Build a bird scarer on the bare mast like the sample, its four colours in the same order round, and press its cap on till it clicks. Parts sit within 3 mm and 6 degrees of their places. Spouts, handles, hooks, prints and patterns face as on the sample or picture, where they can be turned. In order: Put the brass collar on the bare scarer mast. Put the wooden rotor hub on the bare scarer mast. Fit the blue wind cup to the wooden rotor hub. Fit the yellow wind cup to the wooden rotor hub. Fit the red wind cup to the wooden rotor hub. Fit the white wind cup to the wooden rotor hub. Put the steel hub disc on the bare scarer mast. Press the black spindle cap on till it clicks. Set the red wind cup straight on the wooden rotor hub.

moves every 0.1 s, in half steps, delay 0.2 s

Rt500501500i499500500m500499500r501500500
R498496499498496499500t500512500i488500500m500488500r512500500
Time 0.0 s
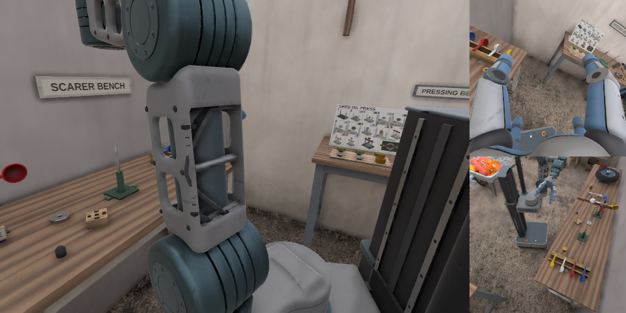C519 R486517413543554572574525437160t500407658i593500658m500593658r407500658e486490312

R496490499495492496500
R493488496492486494500t500511499i489500499m500489499r511500499
R488492495488478490500t500511499i490500499m500490499r510500499
R484494494485472487500t500512500i489500500m500489500r511500500
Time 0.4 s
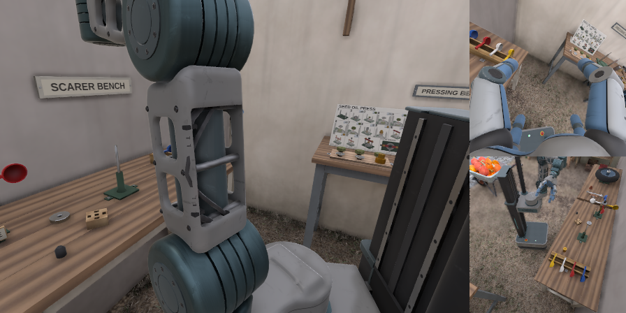C519 R485516412540555573578521441143t500419658i581500658m500581658r419500658e487490311

R481494494485470487500t500512500i488500500m500488500r512500500
R477496493486468486500t500513500i488500500m500488500r512500500
R475498489489466485500t500512500i488500500m500488500r512500500
R471502488490466487500t500512500i488500500m500488500r512500500
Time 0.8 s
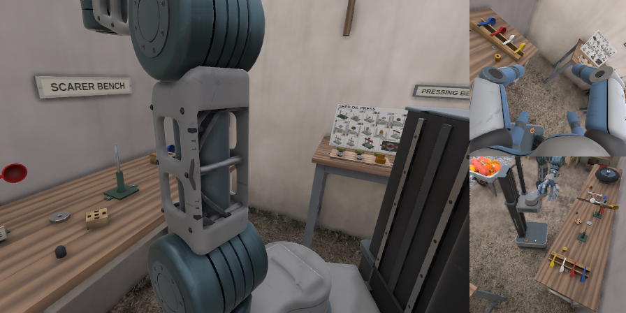C519 R481515411530560574591506458113t500435657i568500658m500568658r432500658e489490309

R468504488490466487500t500512500i488500500m500488500r512500500
R465504489489466485500t500512500i488500500m500488500r512500500
R465506486490466484500t500512500i488500500m500488500r512500500
R463508487492466485500t500511500i488500500m500488500r512500500
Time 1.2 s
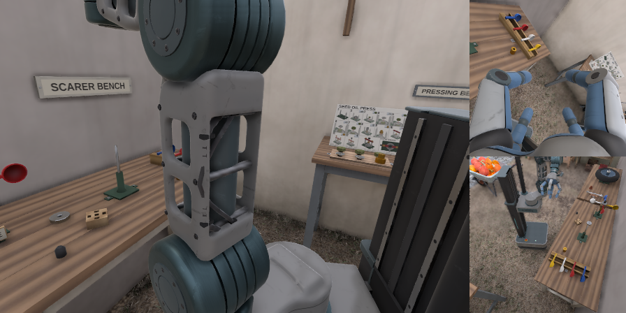C519 R473515408517563576598493483084t500451657i553500658m500553658r447500658e493490305

R462510486490466487500t500505500i489500500m500489500r511500500
R463510487489468485500t500503500i494500500m500494500r506500500
R462512489489468485500i499500500m500499500r501500500
R462514489489466485500t500508498i491500497m500491497r509500497
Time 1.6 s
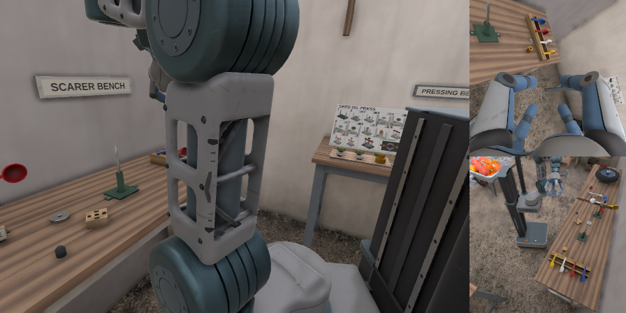C519 R465518405506567574598481509061t500460657i541500658m500541658r459500658e495490303

R463516487489466485500t500501499i497500499m500497499r503500499
R463518487488466487500t500505498i489500497m500489497r511500497
R462520489488466487500t500497501i502500501m500502501r498500501
R467520490488466487500
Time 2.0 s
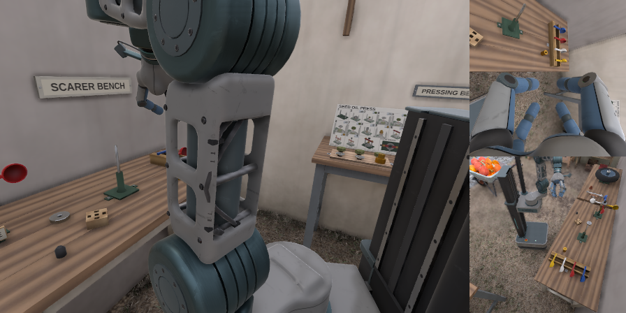C519 R457521403496573568590473534051t500464656i535500656m500535656r465500656e495490303

R467520490486466488500
R468522491485466490500
R470524493487466491500
R471526491487466491500
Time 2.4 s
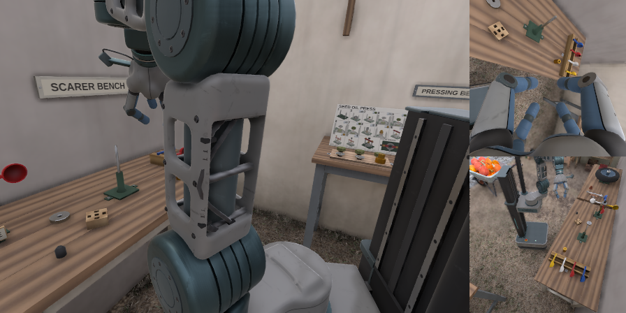C519 R449526400487580559575469558056t500462657i538500657m500538657r462500657e493490305

R474526491485466493500
R474528494487464494500
R475528495487464494500
R477528493487464497500
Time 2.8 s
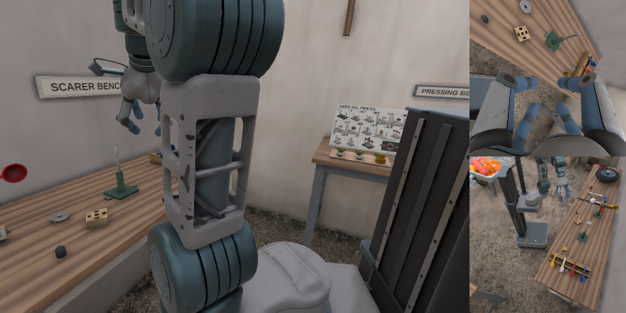C519 R443532398479586546555472578057t500462657i538500657m500538657r462500657e492490307

R478532495486464498500
R480534496487462500500
R483536496489462501500
R484538497490462502500
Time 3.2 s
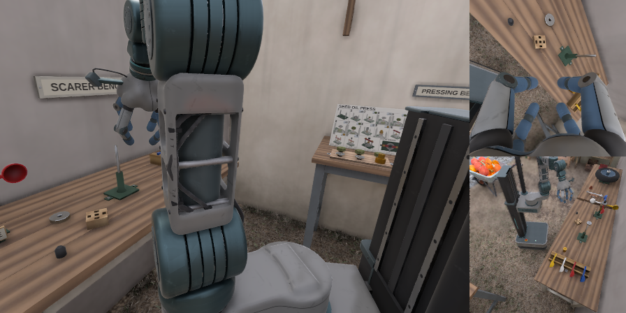C519 R438539396471591531531478593057t500462657i538500657m500538657r462500657e488490313

R486540498492462504500
R486548498493466505500
R488556498493472505500
R491554498495480503500
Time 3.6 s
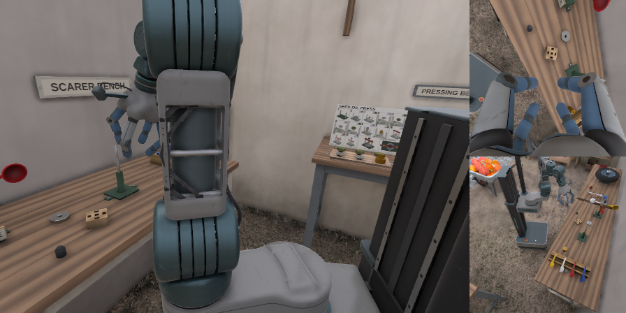C519 R434548395464592517505484599057t500462657i538500657m500538657r462500657e485490321

R497544500496490502500
R498528499
R500512500
R500502500
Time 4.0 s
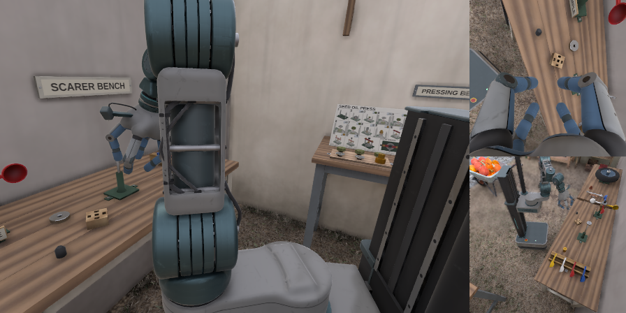C519 R433557395461591510496487599057t500462657i538500657m500538657r462500657e485490325

hold
hold
R500494500
R500480500e502486501
R500464500e502472501
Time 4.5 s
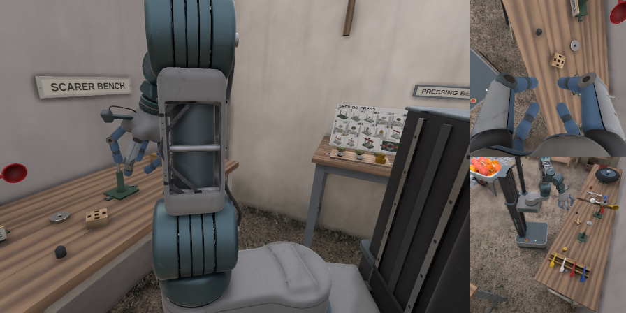C519 R433558395461591511496487599057t500462657i538500657m500538657r462500657e485490325

R500456503e502464501
R498460499e499464502
R500468500e500466500
R500480500e500468500
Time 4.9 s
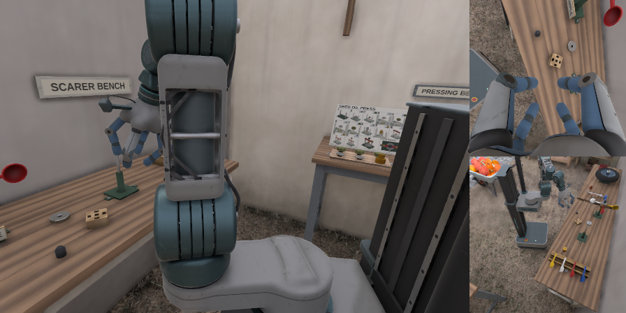C519 R433550395461591511496487599057t500462657i538500657m500538657r462500657e485483325

Re501480498
hold
hold
R500498500
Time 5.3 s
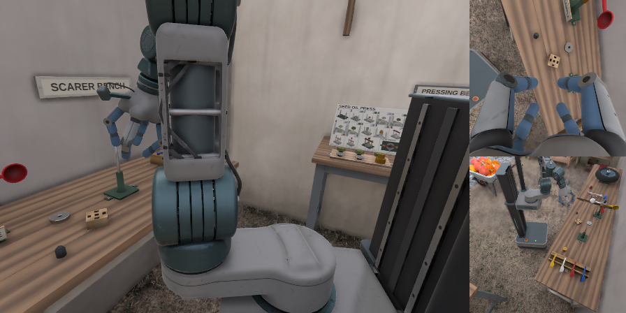C519 R433546395461591511496487599057t500462657i538500657m500538657r462500657e485479325

hold
B500500498
B500500493
B500500486
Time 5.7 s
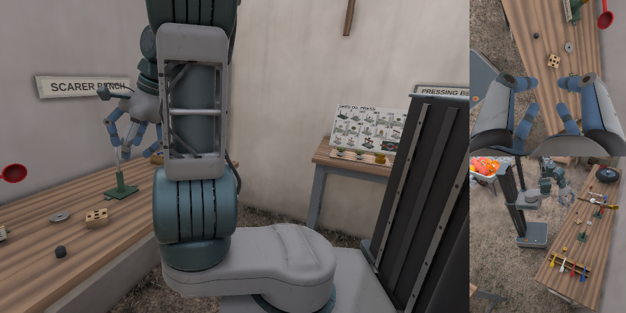C519 R433546395461591511496487599057t500462657i538500657m500538657r462500657e485479325

B500500478
R502500501 B500500470
B500500463
B500500457
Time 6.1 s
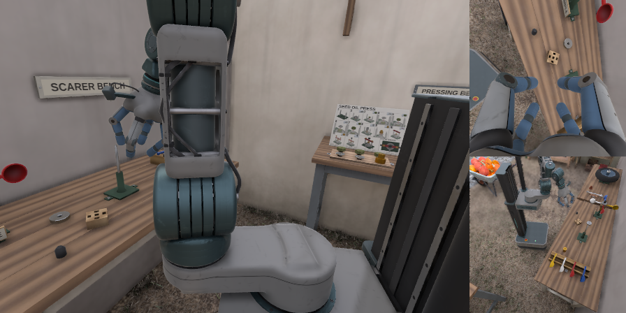C519 R436546400461591513501487599057t500462657i538500657m500538657r462500657e485479329

B500500451
B500500446
B500500440
R502500501500502500500 B500500435
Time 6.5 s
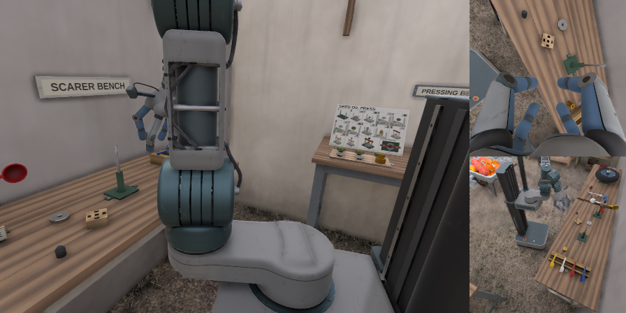C519 R448546414464591518515487598057t500462657i538500657m500538657r462500657e485479337

B500500431
B500500428
B500500424
B500500421
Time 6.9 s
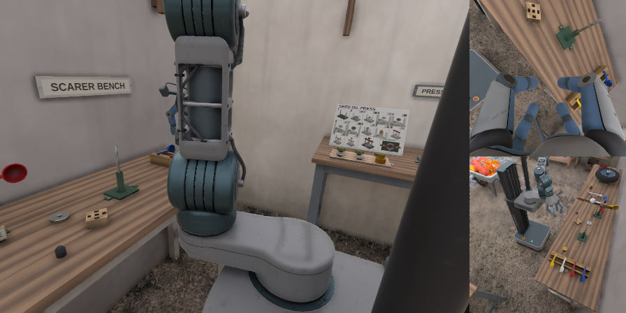C519 R467546431468591525535487593057t500462657i538500657m500538657r462500657e488479348

B500500419
B500500418
B500500417
B500500418
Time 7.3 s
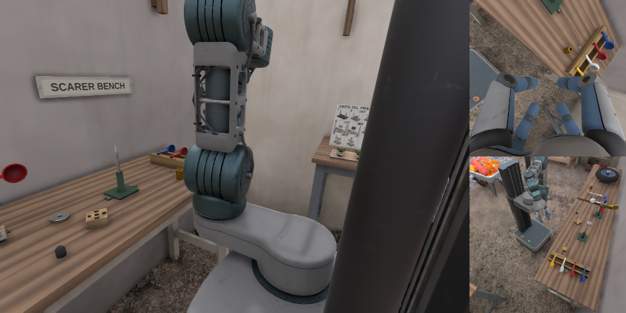C519 R495546446475591532557487581057t500462657i538500657m500538657r462500657e495479361

B500500419
B500500420
B500500422
B500500425
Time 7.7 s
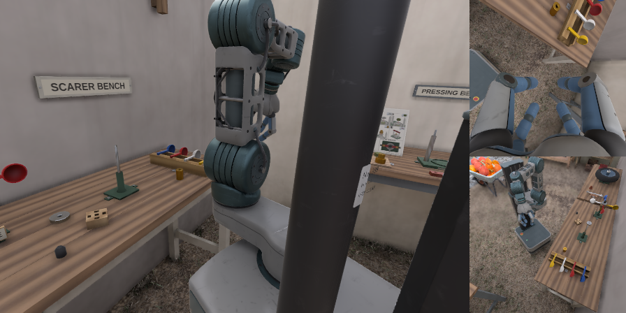C519 R526546454484591537575487565057t500462657i538500657m500538657r462500657e505479371

B500500428
B500500432
B500500438
B500500443
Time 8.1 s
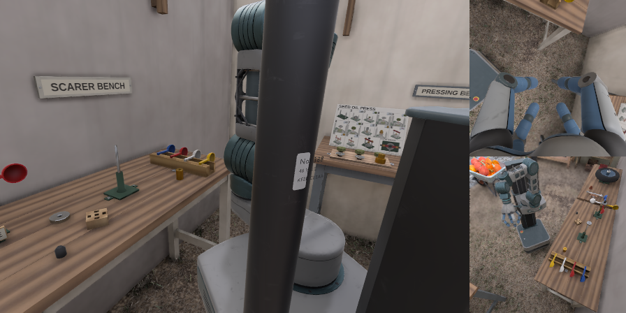C519 R555546454493591540588487546057t500462657i538500657m500538657r462500657e515479378

B500500449
B500500454
B500500461
R498500501 B500500468
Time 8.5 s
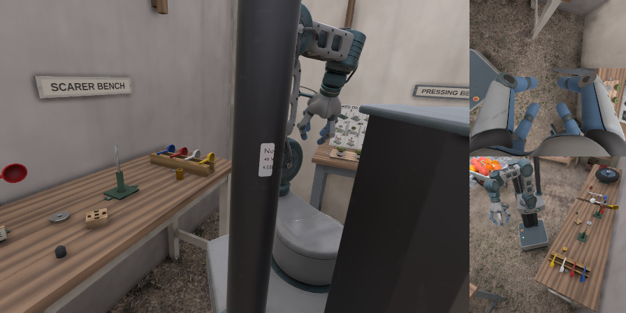C519 R576546450500591541594487530057t500462657i538500657m500538657r462500657e523479382

B500500475
B500500482
B500500489
R498500501500498500500
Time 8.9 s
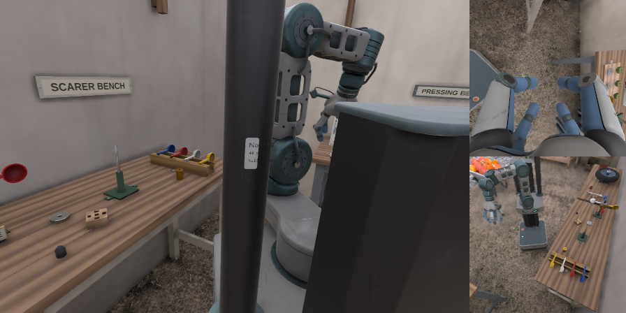C519 R587546446504591540597487521057t500462657i538500657m500538657r462500657e528479383

B506500500
B515500501
B524500500
R500500503 B532500500
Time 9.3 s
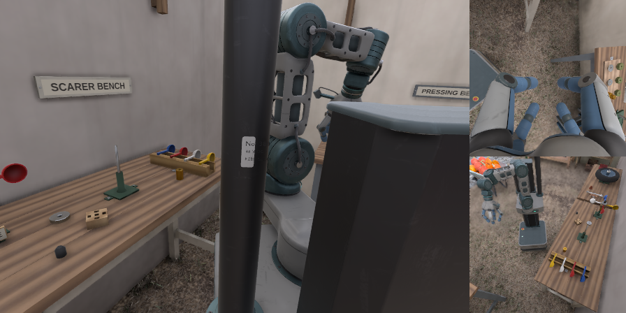C519 R588546447504591541597487521057t500462657i538500657m500538657r462500657e528479386

B541500500
B548500500
B554500500
B560500500
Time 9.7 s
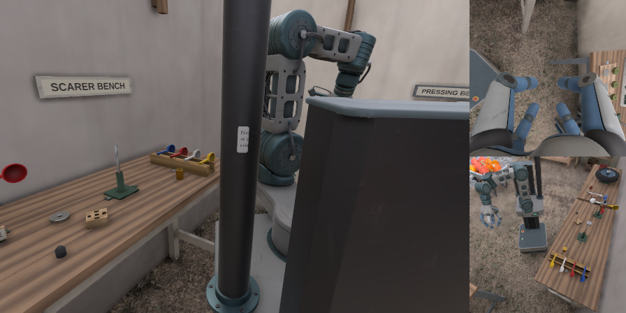C519 R587546463504591541597487521057t500462657i538500657m500538657r462500657e527479403

B564500500
B566500499
B567500499
B567500500
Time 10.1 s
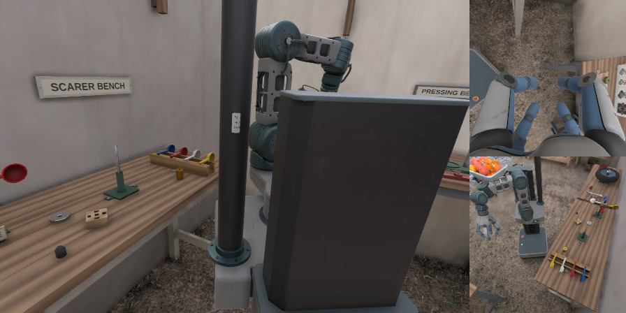C519 R585546490504591540597487521057t500462657i538500657m500538657r462500657e525479431

B565500500
B562500500
B558500500
B553500500
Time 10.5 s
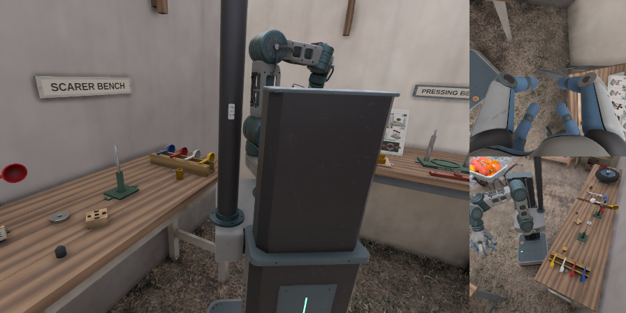C519 R584546520504591540597487521057t500462657i538500657m500538657r462500657e523479460

B547500500
B539500500
B530500500
B521500499
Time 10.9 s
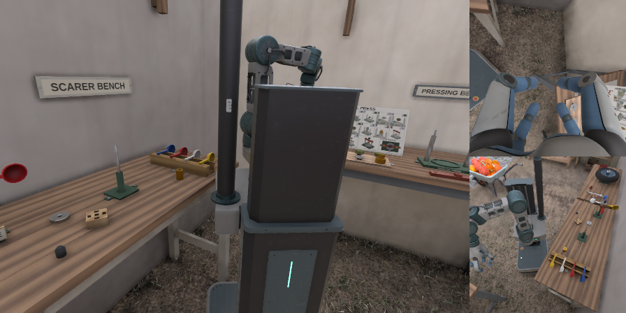C519 R582546542504591540597487521057t500462657i538500657m500538657r462500657e522479481

B512500499
B504500501
B500500505
B500500511
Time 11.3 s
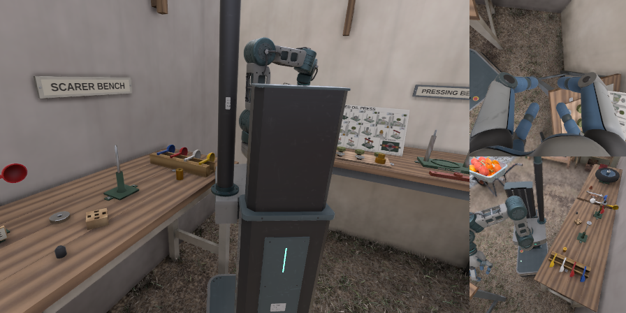C519 R582546550504592540597487520057t500462657i538500657m500538657r462500657e522479488

B500500518
B500500524
R499500498 B500500530
B500500535
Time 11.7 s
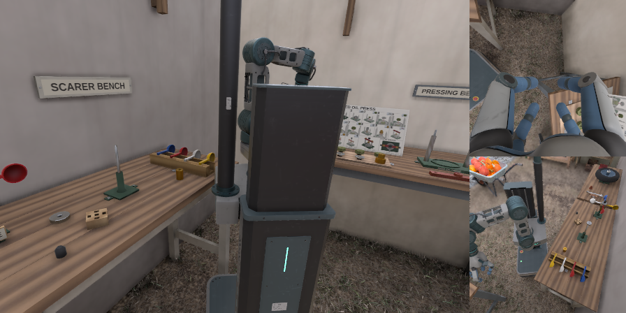C519 R577546552502591540596487524057t500462657i538500657m500538657r462500657e519479487

R498500501 B500500540
B500500545
B500500551
B500500556
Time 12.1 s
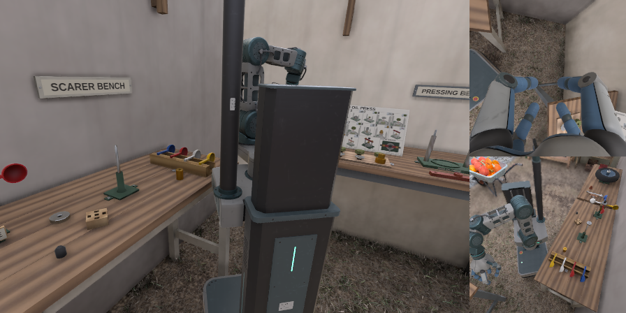C519 R563546556498591540593487535057t500462657i538500657m500538657r462500657e512479485

B500500560
B500500564
B500500568
R498500501 B500500571
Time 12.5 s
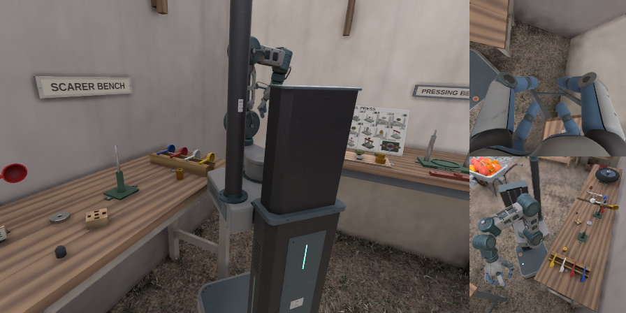C519 R541546559491591539585487551057t500462657i538500657m500538657r462500657e503479480

B500500574
B500500577
B500500580
B500500582
